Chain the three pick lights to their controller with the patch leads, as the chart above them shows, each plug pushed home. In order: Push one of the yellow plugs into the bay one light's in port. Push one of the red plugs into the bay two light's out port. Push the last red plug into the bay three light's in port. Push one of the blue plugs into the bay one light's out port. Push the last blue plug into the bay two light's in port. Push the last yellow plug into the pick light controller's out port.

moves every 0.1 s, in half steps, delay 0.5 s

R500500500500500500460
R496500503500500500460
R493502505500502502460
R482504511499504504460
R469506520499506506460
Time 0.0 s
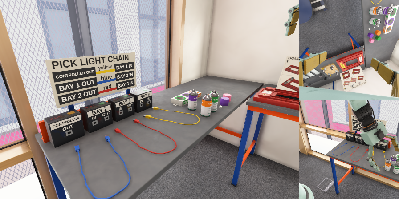C520 R653505407527587542462469587176e650332311

R451510531498508511460
R434516540498510513460
R421518549499512516460
R409518549497512519460
R405518549498512521460
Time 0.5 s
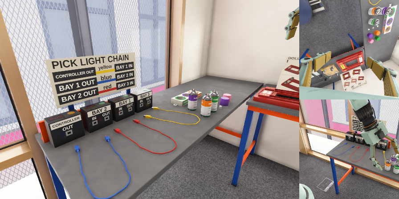C520 R651505408526587541465469588142e649332312

R401520548498510523460
R400524544498510523473
R402524542498508523500
R399526540498508523500
R399526540498508523500
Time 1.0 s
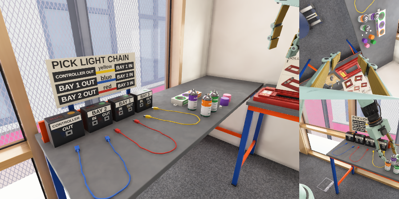C520 R631510419520591536479468592070e641337322

R401530536498508521500
R400532534498506521500
R400534532498506523500
R402536530498508523500
R401538528498508521500
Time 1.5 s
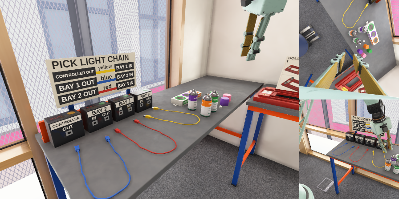C520 R605516430508595531494469595036e631345334

R401540528498506521500
R401544526498506521500
R403546523498506521500
R402550521496506521500
R406552519495506519500
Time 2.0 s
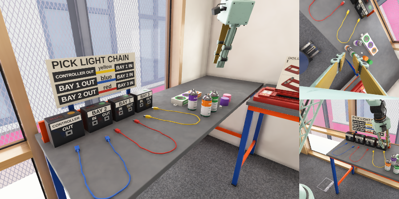C520 R578525439496596528507473596036e621355345

R405556517495508519500
R407556514497508519500
R409560514497506519500
R411564512495506519500
R414568509495508517500
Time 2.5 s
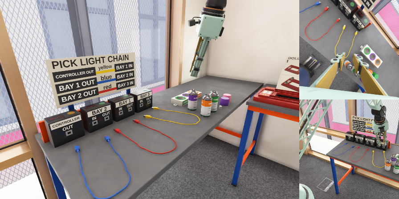C520 R552537445484596524517479596036e609368355

R416570509495508517500
R418572505497508517500
R421576502497508515500
R427576501497508515500
R433572500497508515500
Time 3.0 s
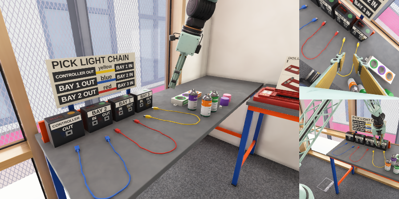C520 R528553449474594520527487596036e596384364

R447562499496506513500
R459550497497504509500
R473534499499504506500
R484518501
R494508501501500504500
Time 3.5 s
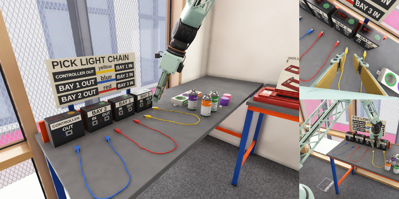C520 R508573449466592517535496594036e584403372

hold
R500500500
hold
R500500500500500500493
R500502500
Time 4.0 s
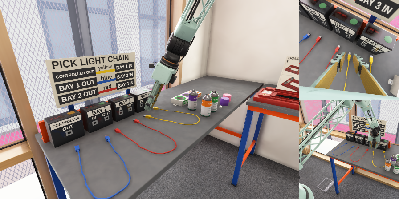C520 R500583449462591516539499592036e578415375

R500506500
R502516502
R503528504
R501536504
R500540502
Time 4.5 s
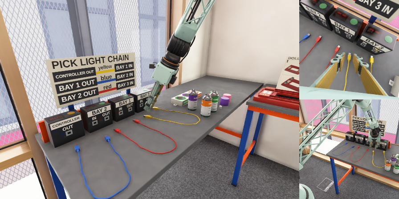C520 R500583449461591516538500592031e578415375

R500536502
R498530502500500502500
R498522502
R500516500
R500506500
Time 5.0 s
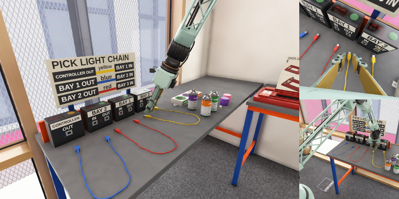C520 R500589449462591516538500592029e577419377

hold
hold
R500500500500500500472
hold
hold
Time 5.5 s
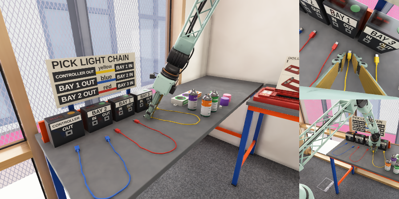C520 R500596449461591516538500592029e576425379

hold
hold
hold
hold
hold
R500496500
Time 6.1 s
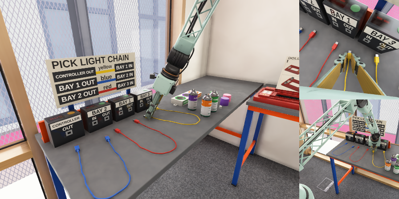C520 R500596449461591516538500592016e576425379

R498492498
R495482497
R493472493
R488460488500502498500
R480452481500506498500
R471450473500510498500
R465456466500514500500
R458470461500520500500
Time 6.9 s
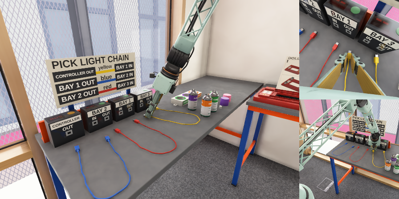C520 R499594449461591516538500592015e576424378

R454480459500524500500
R459490465500524498500
R468496471500520498500
R471498475500518500500
R470500477500518500500
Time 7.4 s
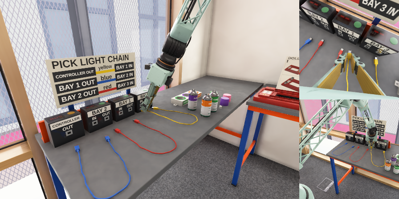C520 R493582444462591519545500590015e573414370

R466504482502516500500
R467510486502516500500
R466518494500512500500
R466522502500508500500
R473526507
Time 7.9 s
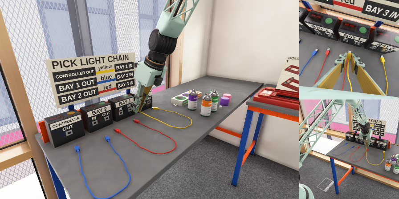C520 R484579435466591525561501579015e564411361

R479522508502502502500
R487512506
R493508505
hold
R500500500500500502500
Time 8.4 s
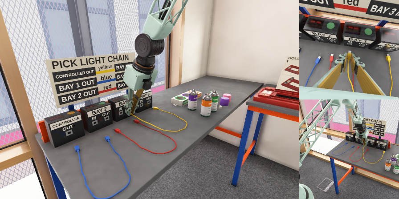C520 R475582432470591529570500571015e557416356

hold
hold
R498500502
R495500505
R491500508
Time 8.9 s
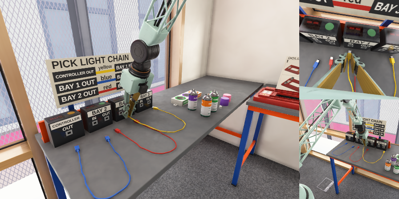C520 R471586433470591530571500571015e555420357

R488500510
R486500515
R486500515
R488502512
R488500512
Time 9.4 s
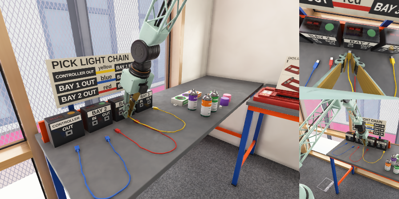C520 R471586434470590530571500571015e555421357

R490502512
R490500512
R486500513
R486500513
R486500513502500502500
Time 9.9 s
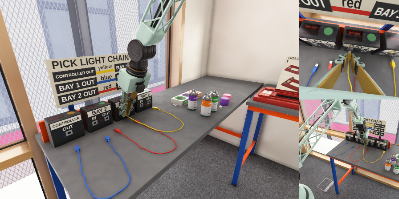C520 R468586437470591530571500571015e554424358

R490500512
hold
hold
R491500508
hold
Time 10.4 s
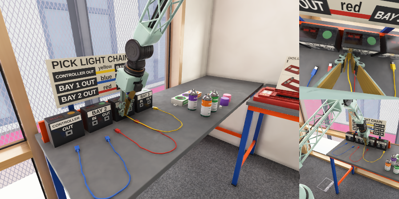C520 R465586439470591529571500571015e553427359

hold
R495500505
R498500502
R500500502
R500500500500500498520
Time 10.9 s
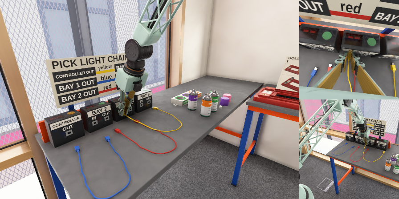C520 R465586440471591529571500571015e553427359

R500500500498498500500
hold
hold
hold
hold
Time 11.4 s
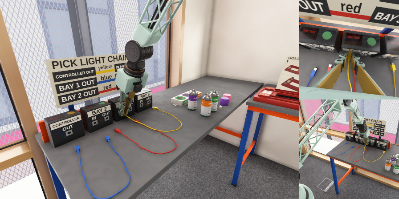C520 R465586440470590531571499570015e553426358

hold
R500496498
R503488495
R508476488
R511466480
R510462466
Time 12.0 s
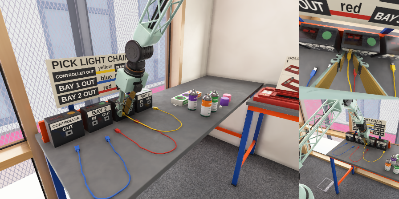C520 R465586440470590530571500571035e553426359

R507464450498498498500
R501474435498496498500
R495488424
R490508421497498496500
R489520427497498496500
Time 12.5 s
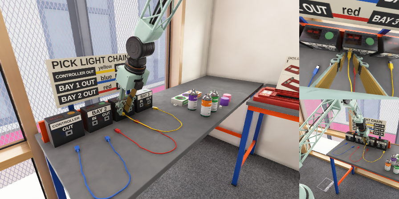C520 R466582438469590531571500571035e554421357

R492530445
R495530460
R498524476
R498514488500498500500
R499506494
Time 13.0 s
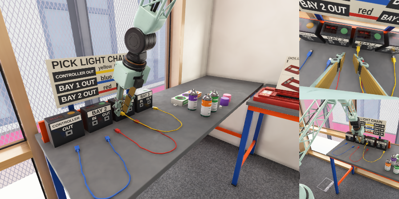C520 R466577420469590529569500572035e553411348

hold
hold
hold
R500506500500500500493
R498510502
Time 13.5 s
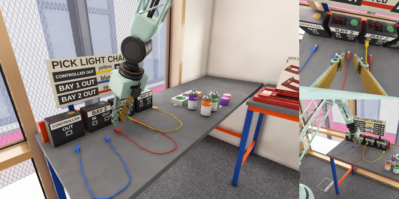C520 R465583411469591529568500573035e549413344

R494520503
R493530505
R493538505
R495538507
R497532505
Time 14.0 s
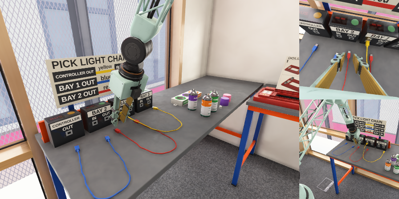C520 R465583411469591529568500573035e549413344

R497526505
R498516502
R500510500
R500506500
hold
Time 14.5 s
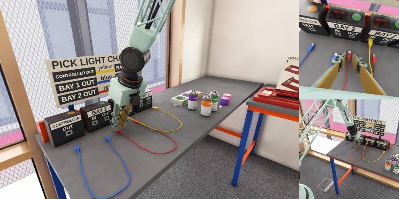C520 R464591412470591529568500573028e546420346

hold
R500500500500500500472
hold
hold
hold
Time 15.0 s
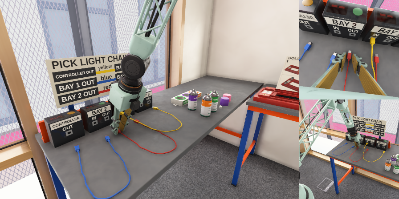C520 R463596412469591529568500573028e545423347

hold
hold
hold
hold
R500496500
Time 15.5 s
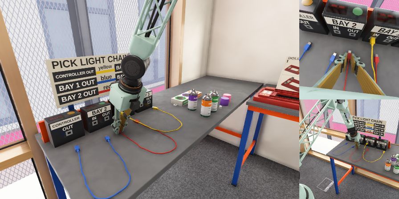C520 R463596412469591529568500573015e545423347

R500492500
R500486500
R498478502
R493468505
R487464508
R480468514500502500500
R477476518500504500500
R477488520500504500500
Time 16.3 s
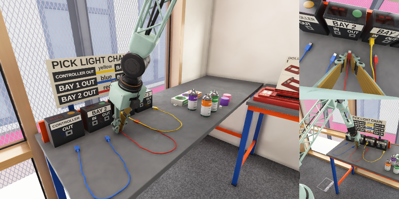C520 R463594412469591529568500573015e545422346

R481496518500504500500
R486500513
R493500507
hold
R500502500
